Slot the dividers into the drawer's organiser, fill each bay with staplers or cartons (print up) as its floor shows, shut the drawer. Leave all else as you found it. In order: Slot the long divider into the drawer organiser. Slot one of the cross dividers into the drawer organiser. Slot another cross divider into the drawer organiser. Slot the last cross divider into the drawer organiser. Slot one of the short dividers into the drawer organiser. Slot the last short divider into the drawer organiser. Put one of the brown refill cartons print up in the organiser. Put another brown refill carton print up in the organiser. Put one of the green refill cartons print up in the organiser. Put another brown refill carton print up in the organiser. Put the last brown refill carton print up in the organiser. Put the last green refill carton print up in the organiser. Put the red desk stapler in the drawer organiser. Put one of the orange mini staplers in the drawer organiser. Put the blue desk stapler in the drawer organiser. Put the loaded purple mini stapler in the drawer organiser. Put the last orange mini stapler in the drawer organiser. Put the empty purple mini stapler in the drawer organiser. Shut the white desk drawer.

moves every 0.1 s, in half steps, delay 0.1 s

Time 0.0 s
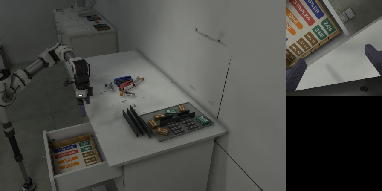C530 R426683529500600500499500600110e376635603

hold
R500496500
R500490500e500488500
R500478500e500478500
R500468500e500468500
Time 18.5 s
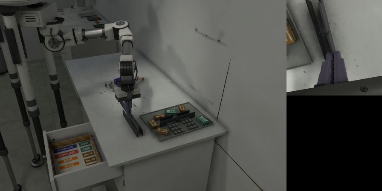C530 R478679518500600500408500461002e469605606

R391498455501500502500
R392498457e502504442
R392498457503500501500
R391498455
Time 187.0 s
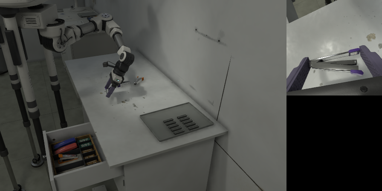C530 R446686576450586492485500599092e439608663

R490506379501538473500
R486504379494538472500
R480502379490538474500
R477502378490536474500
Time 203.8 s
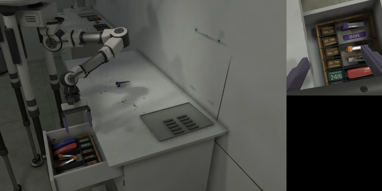C530 R429685494518590461409500458099e470608587

R595498577497498497500
R585498589497498497500
R577500595497498499500
R568500601497498499500e457474626
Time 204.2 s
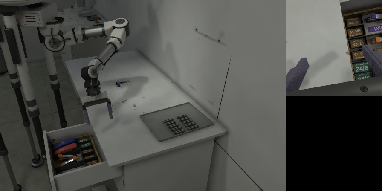C530 R450685510520589459410500457101e467603615

R560500607497496499500e446468622
R555500609497498499500e437464611
R551500611497498499503e429462603
R546500613497498499500e422458593
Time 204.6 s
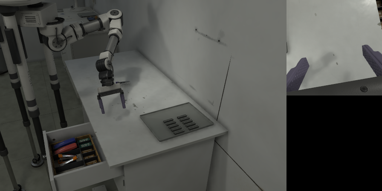C530 R463685533521588457410500455101e456596641

R539498614497498499500e416472590
R534500616497498499500e410484586
R529500619e404488579
R522500620499498498500e397508578
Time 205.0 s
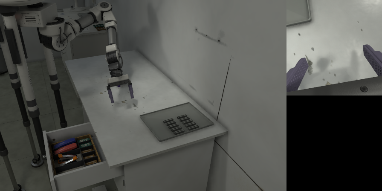C530 R472684558522586455411499454104e438590660

R516500620497498499500e394514571
R508500622497498499500e391508559
R502498623497498499500e386510553
R492498621497498497500
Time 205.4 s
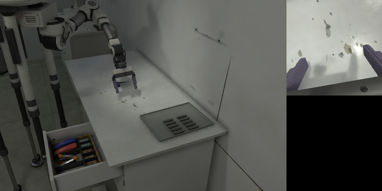C530 R475684584524585454412499452104e414591675

R485500619495498498500
R478502618495498498500
R474500611497498497500
R474498591497498499500
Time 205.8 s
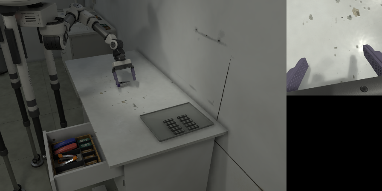C530 R472684610526583451413498451104e388598684

R476500568497500499500
R486502537
R497500512
hold
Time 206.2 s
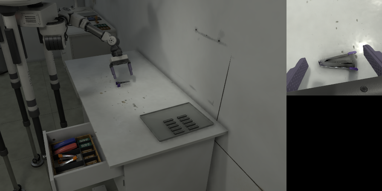C530 R467684626528582449413499450104e372604684

hold
R501518493489498494500
R502538490479498488500
R502546490482498489500
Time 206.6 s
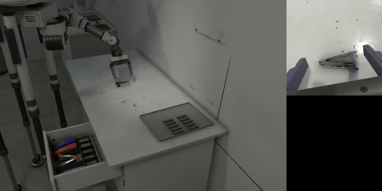C530 R468685625529580447414498450104e371607685

R501542493488500492500
R500536496
R500528500
R500516500
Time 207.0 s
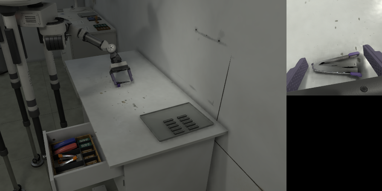C530 R468694624534572440414499450104e367621684

hold
hold
R500500500500500500481
hold
hold
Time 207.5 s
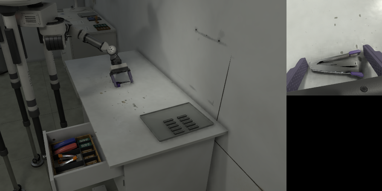C530 R468696624534572440414499450104e368622684

hold
hold
hold
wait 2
R500478500500500500504
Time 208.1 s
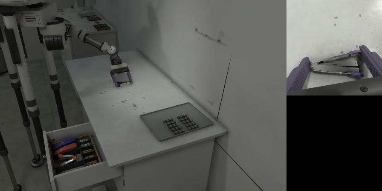C530 R468696624534572440414499450092e368622684

R502456495
R508448465506500504500
R516454431511502506500
R522472404518502509500
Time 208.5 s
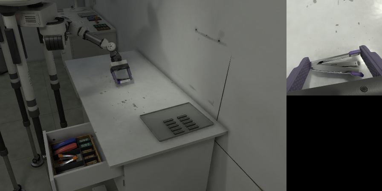C530 R469689621533573441414498449092e370615685

R525490392521502512500
R522500386523502511500e672402453
R519504383523502511500e661432443
R507504382521502512500e644480440
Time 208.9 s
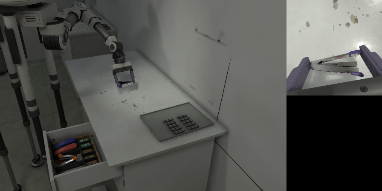C530 R474686598526584452413499451092e401593680

R495504384521502512500e633498434
R478504387521502512500
R466502388523502511500
R451502393522502510500
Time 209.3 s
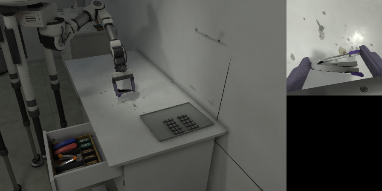C530 R473687573516593466412499453092e431590666

R437502397520502510500
R427502404518502511500
R421502409518502509500
R419504410518502509500
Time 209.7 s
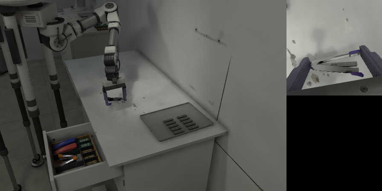C530 R460687551509598481411499454092e453589642

R419502410520502510500
R422502408520504510500e545508349
R425502405519504509500
R431502402519502509500
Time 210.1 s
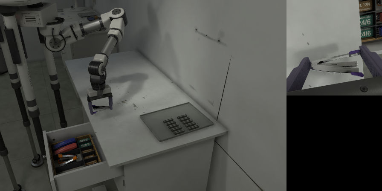C530 R443688531501600496410499456092e466591612

R436500400520502510500
R441502397520502510500
R447502395520504510500
R454502391522504510500
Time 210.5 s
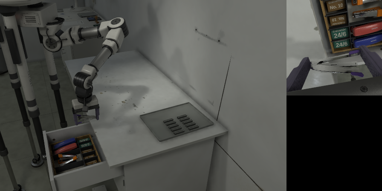C530 R429688510494599512410499457092e467596579

R458504390522502510500
R459516393525502511500
R465532400525504511500
R471564419517504508500
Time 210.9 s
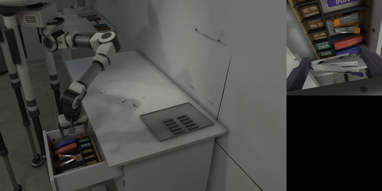C530 R420690486486595529409500459092e457606549

R480590443508500503500
R493600470
R501594488
R504576498
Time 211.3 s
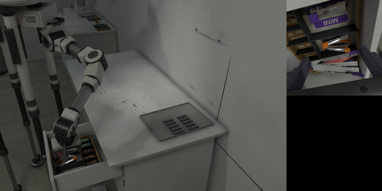C530 R415706473483591538408499460092e445621532

R503554501
R502528499
hold
hold
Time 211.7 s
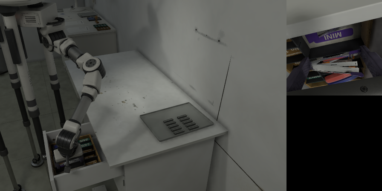C530 R415719473483591538408499460092e442628531

hold
R499516498500502500500
R498534496
R497542499501502502500
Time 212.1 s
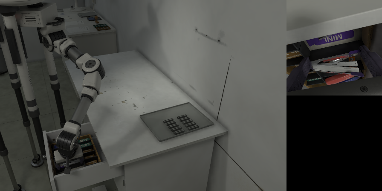C530 R415721472483591538408499461092e442629531

R500540500
R500538500
R500536500499500498510
R500524500499500498504
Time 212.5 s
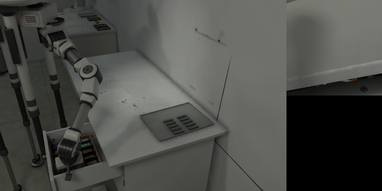C530 R415730472483591538408499461092e438635529

R500508500500500500500
hold
hold
hold
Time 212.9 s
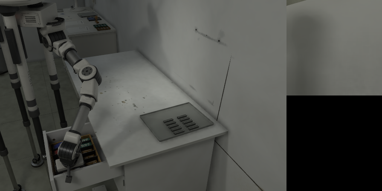C530 R415732472483591538408499461096e437637529

R500500500
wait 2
R500480500
R500456500
R502430499
R500414500
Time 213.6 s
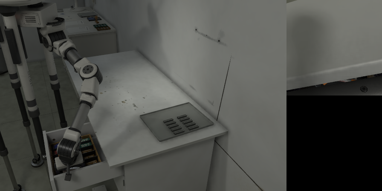C530 R415727472483591538408499461096e439634529

R495404498
R491406500502504499487
R482430499502522499500
R473458499504546500469
